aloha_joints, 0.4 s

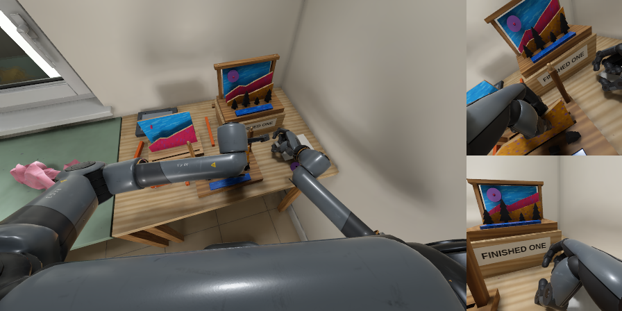R joints -11 37 -24 108 -1 -21 81, 548 -210 48, 40 57 -72, 91 -37 20, 11, tips 18 27 108, 26 65 109, 6 44 75, -13 41 66. L joints 46 30 -73 115 22 -92 101, 470 -46 99, -10 -14 -98, -97 -19 13, 0, tips 16 -39 124, 24 -56 125, 6 -55 125, -14 -43 56. Torso joints 637. Base. Head -4 57. Camera 120 -5 638, 54 -4 -84, -8 -100 0
[0.808, 0.529, -1.274, 2.008, 0.384, -1.606, 1.763, 0.00, 0.016, -0.039, 0.124, 0.024, -0.056, 0.125, 0.006, -0.055, 0.125, -0.014, -0.043, 0.056, -0.184, 0.640, -0.421, 1.877, -0.013, -0.374, 1.411, 0.11, 0.018, 0.027, 0.108, 0.026, 0.065, 0.109, 0.006, 0.044, 0.075, -0.013, 0.041, 0.066, 0.637, 0.000, 0.000, 0.000, -0.076, 1.003]

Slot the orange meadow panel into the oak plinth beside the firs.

[0.806, 0.522, -1.273, 1.995, 0.388, -1.605, 1.766, 0.00, 0.019, -0.060, 0.116, 0.023, -0.044, 0.120, 0.006, -0.045, 0.120, -0.014, -0.043, 0.056, -0.184, 0.640, -0.421, 1.877, -0.013, -0.373, 1.411, 0.11, 0.017, 0.027, 0.108, 0.025, 0.065, 0.109, 0.006, 0.044, 0.074, -0.013, 0.041, 0.066, 0.637, 0.000, 0.000, 0.000, -0.076, 1.003]
